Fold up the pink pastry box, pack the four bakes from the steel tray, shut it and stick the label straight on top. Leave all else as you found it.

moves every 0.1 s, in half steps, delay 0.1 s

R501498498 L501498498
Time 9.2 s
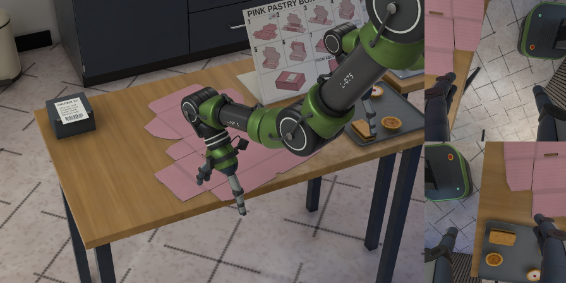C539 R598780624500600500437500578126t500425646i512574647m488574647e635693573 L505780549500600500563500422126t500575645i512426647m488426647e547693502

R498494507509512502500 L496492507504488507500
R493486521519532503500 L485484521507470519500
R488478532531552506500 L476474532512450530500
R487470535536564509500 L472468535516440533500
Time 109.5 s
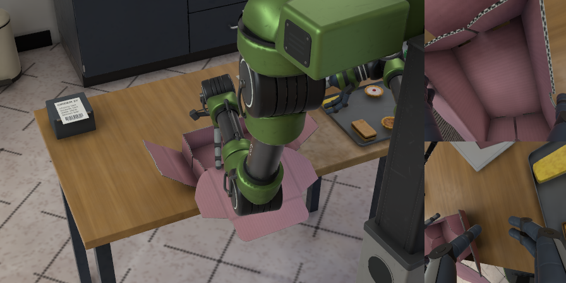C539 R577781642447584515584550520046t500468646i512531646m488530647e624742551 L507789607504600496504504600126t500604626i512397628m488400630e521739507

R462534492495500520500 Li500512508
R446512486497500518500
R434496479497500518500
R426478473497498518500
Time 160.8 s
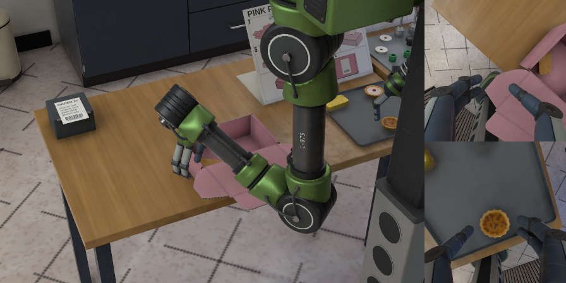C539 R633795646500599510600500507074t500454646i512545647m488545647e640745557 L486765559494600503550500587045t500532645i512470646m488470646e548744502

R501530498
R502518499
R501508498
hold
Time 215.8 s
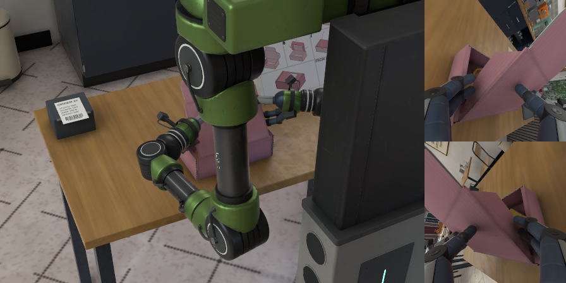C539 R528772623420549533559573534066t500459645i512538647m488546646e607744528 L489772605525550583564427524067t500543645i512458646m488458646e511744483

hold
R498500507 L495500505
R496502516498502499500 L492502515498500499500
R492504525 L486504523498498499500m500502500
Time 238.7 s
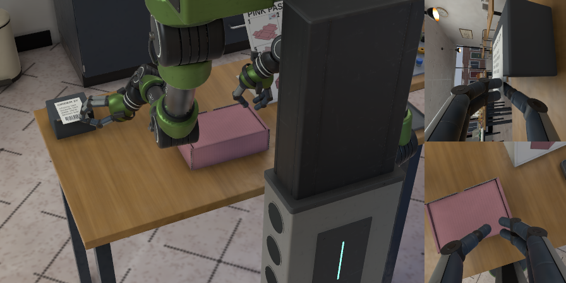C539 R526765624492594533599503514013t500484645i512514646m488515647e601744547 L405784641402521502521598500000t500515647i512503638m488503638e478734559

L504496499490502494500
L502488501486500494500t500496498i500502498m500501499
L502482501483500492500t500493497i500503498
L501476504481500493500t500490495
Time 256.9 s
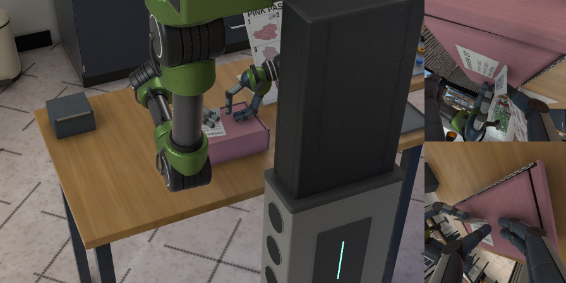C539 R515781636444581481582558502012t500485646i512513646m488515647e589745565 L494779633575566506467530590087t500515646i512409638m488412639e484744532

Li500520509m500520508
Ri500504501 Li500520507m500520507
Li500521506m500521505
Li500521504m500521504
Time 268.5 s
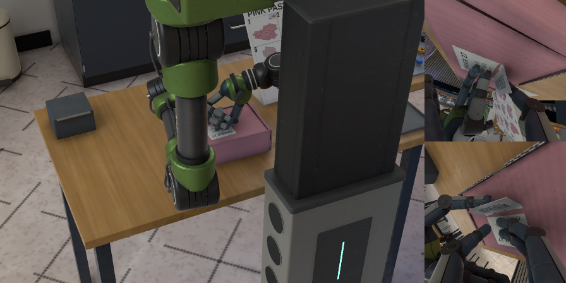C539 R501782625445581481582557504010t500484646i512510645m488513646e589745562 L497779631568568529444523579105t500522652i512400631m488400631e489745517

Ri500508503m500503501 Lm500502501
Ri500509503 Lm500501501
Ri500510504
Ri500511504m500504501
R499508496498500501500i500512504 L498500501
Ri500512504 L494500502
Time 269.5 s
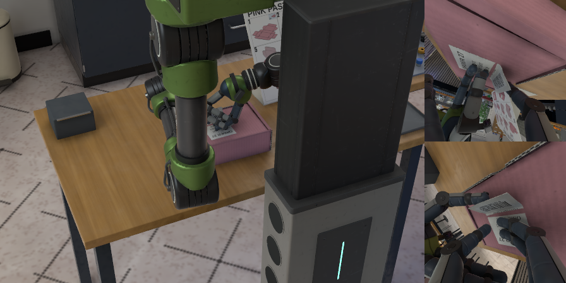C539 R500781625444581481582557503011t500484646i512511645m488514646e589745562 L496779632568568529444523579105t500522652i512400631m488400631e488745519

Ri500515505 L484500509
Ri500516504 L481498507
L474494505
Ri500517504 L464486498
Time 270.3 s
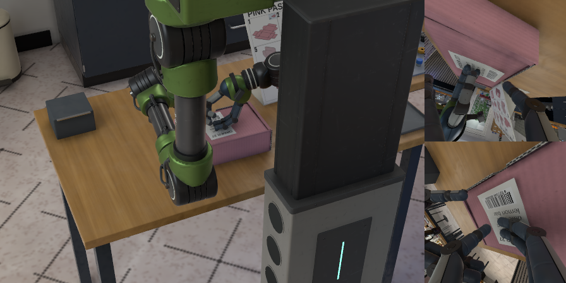C539 R500781625444581481582557504012t500484646i512512646m488515647e589745562 L485776632568568529444523579105t500522652i512400631m488400631e487745522

Ri500519505 L427472456
L421472447
Rm500502500 L420472444
Ri500520505 L420474444
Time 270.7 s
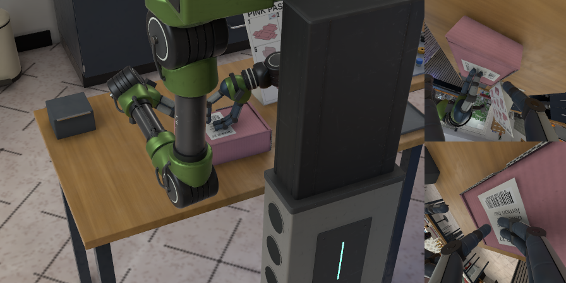C539 R500781625444581481582557504012t500484646i512512646m488515647e589745562 L472772625568568529443522579105t500522652i512400631m488400631e487745521

L428476450
L438478455
Ri500521505 L455484467
L476490482
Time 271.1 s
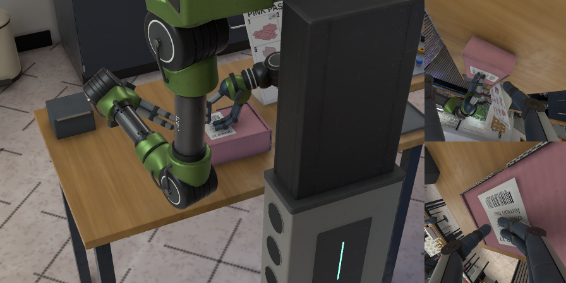C539 R500781625444581481582557504013t500484646i512513646m488516647e589745562 L460768616568568529443523579105t500522652i512400631m488400631e486745521

Ri500522505m500501500
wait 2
Ri500523505m500499500
R501510498
R501498498
R500486500m500499500
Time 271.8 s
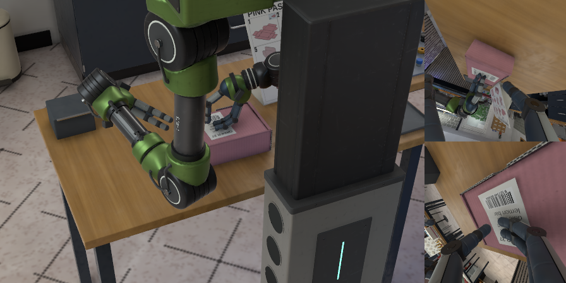C539 R500781625444581481582557504013t500484646i512513646m488515647e589745562 L458767615568568529444523579105t500522652i512400631m488400631e485745522

R499482504i500523504
R497484511i500519503
R492492529i500513502
R485498544i500507501
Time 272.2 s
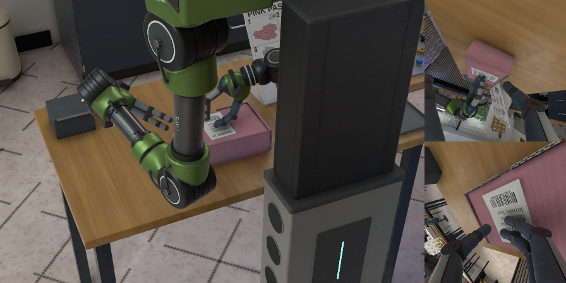C539 R499779626444581480582557503019t500484646i512526649m488515647e589745563 L458767615568568529444523579105t500522652i512400631m488400631e485745522

R483502544i500502500
R487508535i500499500
R493516519i500496500
R498524507i500494499
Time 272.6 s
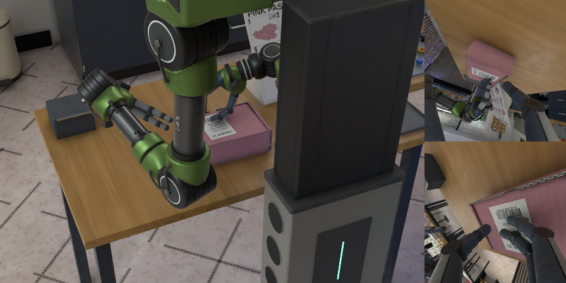C539 R497778633444581480582557503020t500484646i512528649m488515647e585744569 L458767615568568529444523579105t500522652i512400631m488400631e485745521

R501524502i500495499
R500522500i500497500
R500514500
R498504499
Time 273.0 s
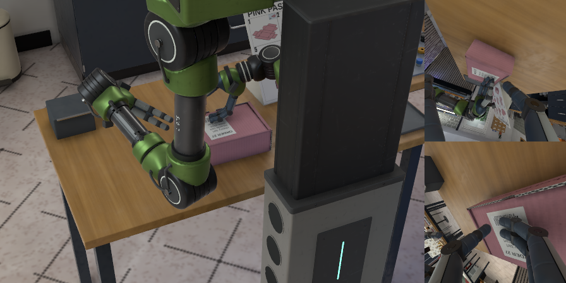C539 R497781634444581480582557503013t500484646i512514646m488515647e584744571 L458767615568568529444523579105t500522652i512400631m488400631e485745521

R497490497
R495478495i500507503
R480476489i500506502
R468482484i500502500
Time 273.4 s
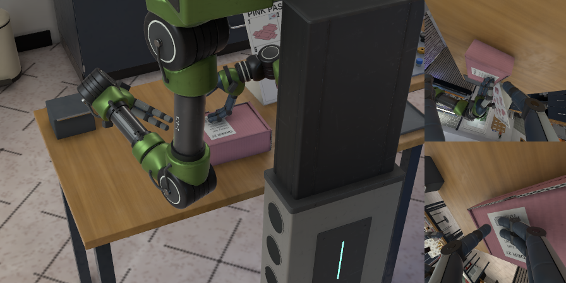C539 R496781634445581480582557503013t500484646i512515648m488514646e584744571 L458767615568568529444523579105t500522652i512400631m488400631e485745521

R468496484i500498499
R478508488
R490518494
R497524497i500498499
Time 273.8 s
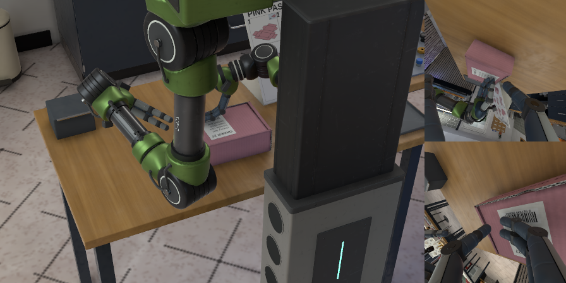C539 R491779632445581480582557503014t500484646i512516647m488514647e583744571 L458767615568568529444523579105t500522652i512400631m488400631e485745521

R499520498
R501512498
R501502498i500503501
R501492496i500505502
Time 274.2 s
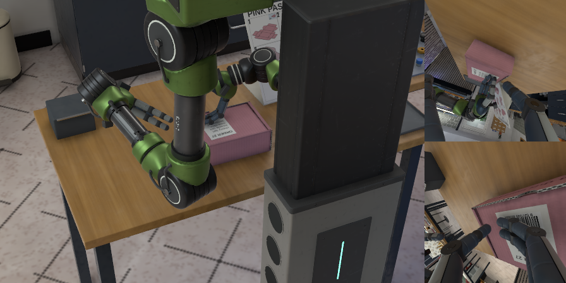C539 R491782632444581480582557503011t500484646i512511645m488513646e583744571 L458767615568568529444523579105t500522652i512400631m488400631e485745521

R502482493
R506474486i500506502
R517476464i500502501
R527484441i500499500
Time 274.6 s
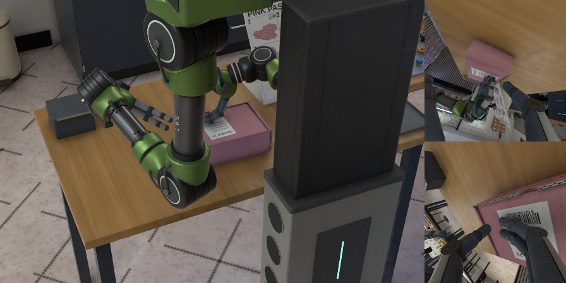C539 R491780631445581480582557503013t500484646i512515647m488514646e584744570 L458767615568568529444523579105t500522652i512400631m488400631e485745521

R530494429
R527498432
R518508453
R511516474
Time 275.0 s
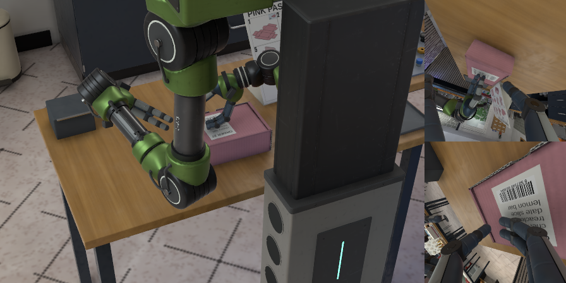C539 R495778621445581480582557503013t500484646i512515647m488514646e589745561 L458767615568568529444523579105t500522652i512400631m488400631e485745521

R506524490
R503524497
R501516498
Ri500503501
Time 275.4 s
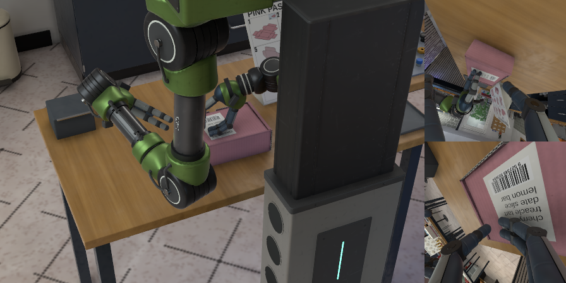C539 R496781618444581480582557503012t500484646i512512646m488514646e591745558 L458767615568568529444523579105t500522652i512400631m488400631e485745521

Ri500505502
Ri500507502m500502501
Ri500508503
Ri500509503m500503501
Ri500509503
R499504498i500510504m500504501
R501492498i500511504
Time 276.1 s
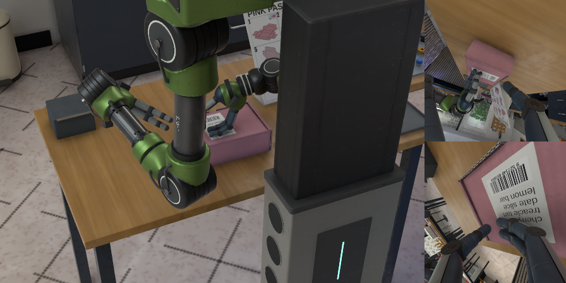C539 R496781618444581481582557503010t500484646i512510645m488513646e591745558 L458767615568568529444523579105t500522652i512400631m488400631e485745521

R503482497i500512504
R512478499i500512504
R523480500m500499500
R534488501i500499500
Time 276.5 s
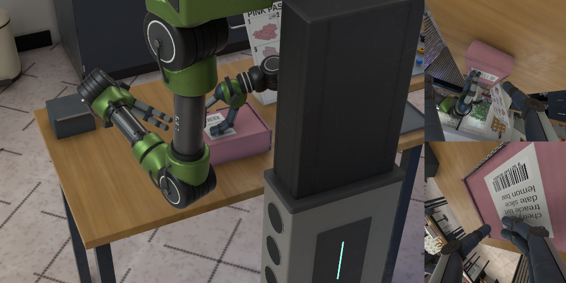C539 R497779618445581480582557503017t500484646i512521649m488516647e591745558 L458767615568568529444523579105t500522652i512400631m488400631e485745521

R537498500i500494498
R529512500i500493498
R516522500i500495498
R506524500
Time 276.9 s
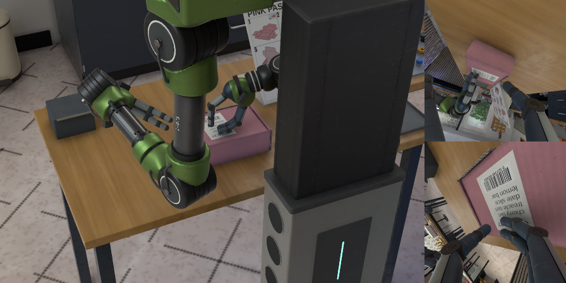C539 R503779618444581480582557503014t500484646i512516647m488515647e593745556 L458767615568568529444523579105t500522652i512400631m488400631e485745521

R502518499
hold
R499502498i500504502
R500488500i500505503
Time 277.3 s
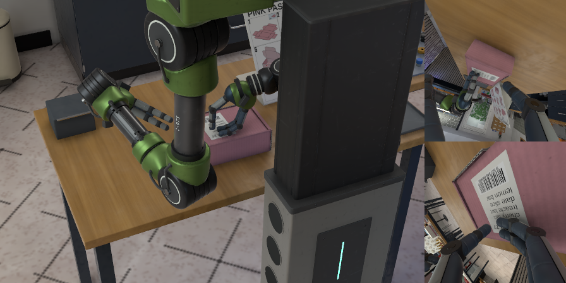C539 R503781618444581480582557503010t500484646i512510645m488513646e593745556 L458767615568568529444523579105t500522652i512400631m488400631e485745521

R502476501i500507503
R516476512
R531484522i500502500
R531498522i500499499
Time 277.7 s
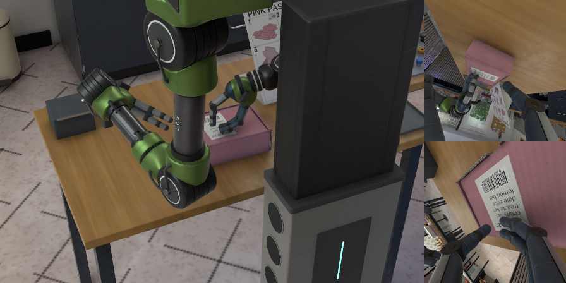C539 R504779619445581480582557503014t500484646i512516648m488514647e593745556 L458767615568568529444523579105t500522652i512400631m488400631e485745522

R523508516
R510520507
R505524503
R502520499
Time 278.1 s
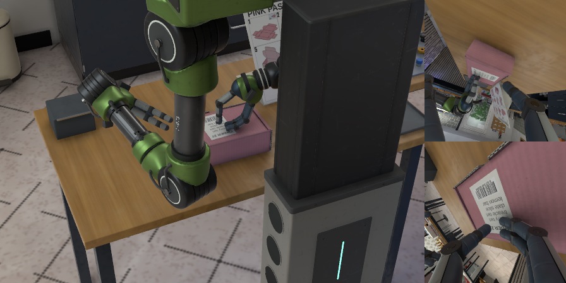C539 R508780622444581480582557503013t500484646i512515647m488514647e592745557 L458767615568568529444523579105t500522652i512400631m488400631e485745521

hold
R499500498
R498492501i500505503
R497482503i500506503
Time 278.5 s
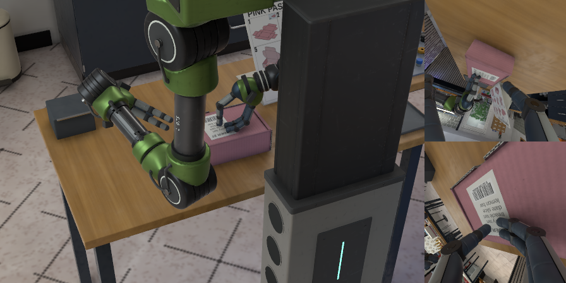C539 R508781623444581480582557503011t500484646i512511645m488513646e592745557 L458767615568568529444523579105t500522652i512400631m488400631e485745521

R494476510i500506502
R486480533i500503501
R478488556i500500499
R473498568i500498499
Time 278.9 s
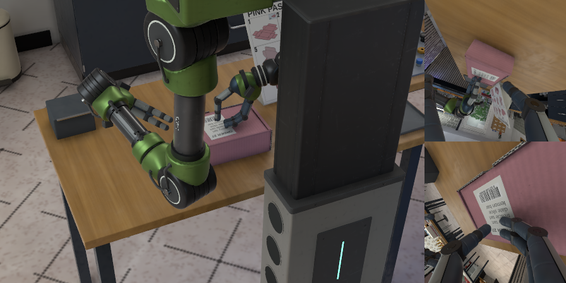C539 R506778626444581480582557503014t500484646i512517647m488514647e591745559 L458767615568568529444523579105t500522652i512400631m488400631e485745521

R475502565
R483510544
R492516523
R499522504
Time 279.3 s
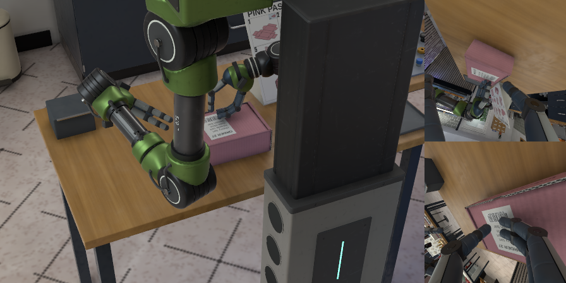C539 R502779636445581480582557503013t500484646i512515647m488514647e586744569 L458767615568568529444523579105t500522652i512400631m488400631e485745521

R500520500
R501514498
hold
R500506500i500504502
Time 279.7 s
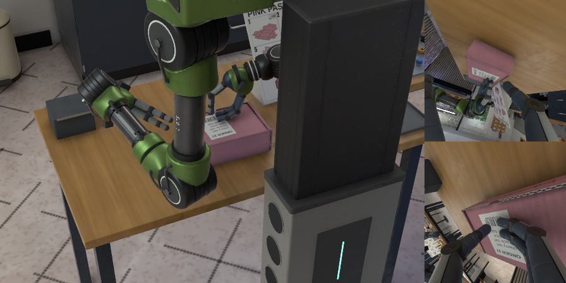C539 R502782636444581480582557503011t500484646i512511645m488514646e585744570 L458767615568568529444523579105t500522652i512400631m488400631e485745521

Ri500505503
Ri500507503
Ri500508503
Ri500509503m500503501
R499502498t500496500i500514503m500507501 Lt500513499i500522512m500522512
R499492498t500488500i500525503m500518501 Lt500541494i500536515m500536515
R499478498t500480500i500532502m500529500 Lt500546495i500524513m500525513
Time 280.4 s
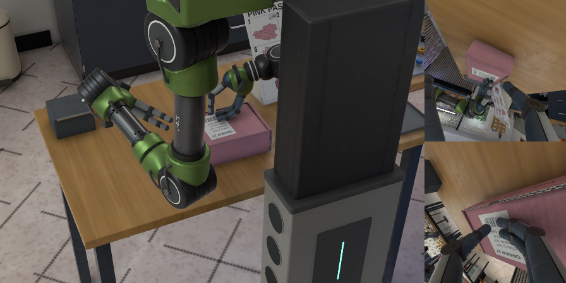C539 R502782637444581480582557503011t500484646i512510645m488513646e585744570 L458767615568568529444523579103t500524652i512404634m488403634e485745521

R501468498t500475500i500543500m500534499 Lt500545492i500504503m500504503
R505462496500500500500t500473500i500552495m500543496 Lt500526494m500494499
R515462496507502494500t500474500i500555489m500545492
R527464494515502486500i500547487m500528495
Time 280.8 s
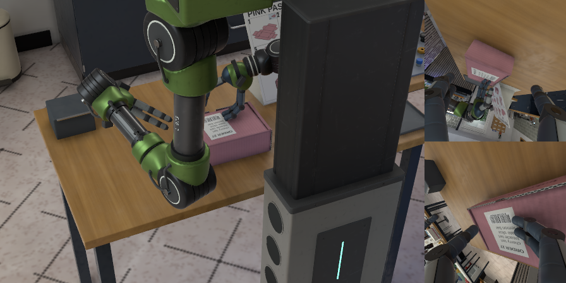C539 R502777637444581481582557503069t500458646i512543646m488546646e585744570 L458767615568568529444523579126t500575645i512423645m488423645e485745521

R550468492527504470500t500491499i500534488m500503500
R570468489538506458500i500513495m500488504
R584468489548508447500i500483507m500486505
R590472487550510442500i500476509m500491503
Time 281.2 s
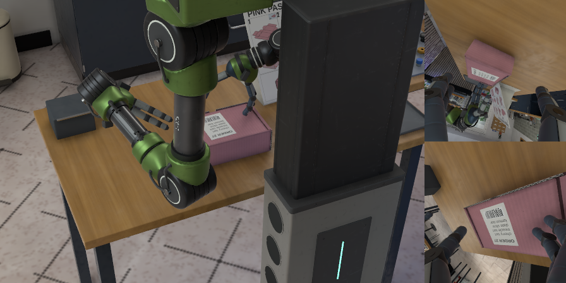C539 R509772636456590493589544509118t500441645i512584637m488567643e588744566 L458767615568568529444523579126t500579643i512422645m488422644e485745521

R592474487552510442500i500476508
R592476489552510442500i500486504
R585478491548508447500
R573482492541508455500i500497501
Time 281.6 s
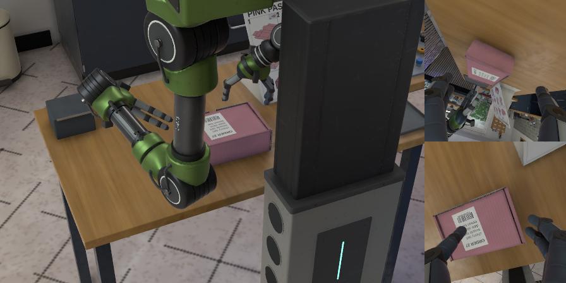C539 R525767635489596524599509511102t500441645i512561646m488559646e593745556 L458767615568568529444523579126t500579643i512422645m488422644e485745521

R546488495527504472500
hold
R506498498503500495500
hold
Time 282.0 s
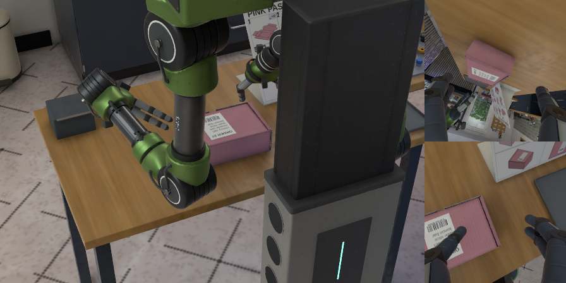C539 R535765635509590542599487508100t500441645i512558646m488559646e598744550 L458767615568568529444523579126t500579643i512422645m488422644e485745521

hold
hold
hold
hold
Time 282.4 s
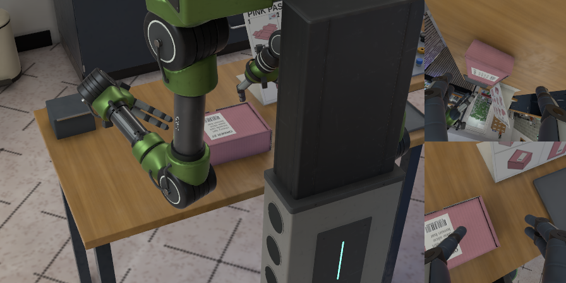C539 R535765635510591541599486508100t500441645i512558646m488559646e597744550 L458767615568568529444523579126t500579643i512422645m488422644e485745522

hold
hold
hold
hold
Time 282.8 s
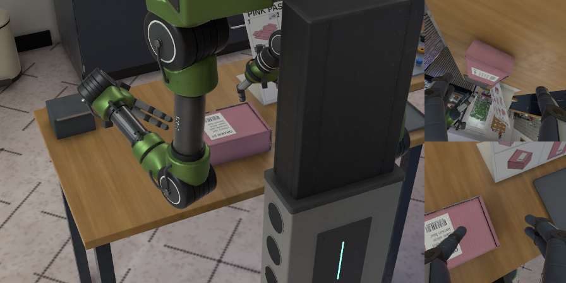C539 R535765635510591541599486508100t500441645i512558646m488559646e597744551 L458767615568568529444523579126t500579643i512422645m488422644e485745521

hold
hold
hold
hold
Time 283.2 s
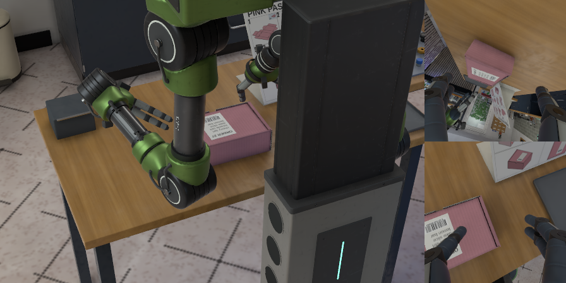C539 R535765635510591541599486508100t500441645i512558646m488559646e597744551 L458767615568568529444523579126t500579643i512422645m488422644e485745521

done
